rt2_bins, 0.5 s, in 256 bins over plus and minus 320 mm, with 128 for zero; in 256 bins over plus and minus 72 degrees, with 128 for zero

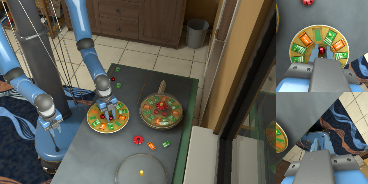R 460 -180 121, -1 0 -100, 5 -100 0, 23. L 520 97 69, 25 -4 -97, -16 -99 0, 25. Base. Camera 1272 -319 1211, -52 42 -74, 62 78 0

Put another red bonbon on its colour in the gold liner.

0 128 128 128 128 128 128 192 128 128 134 128 128 128 173 128 128 128
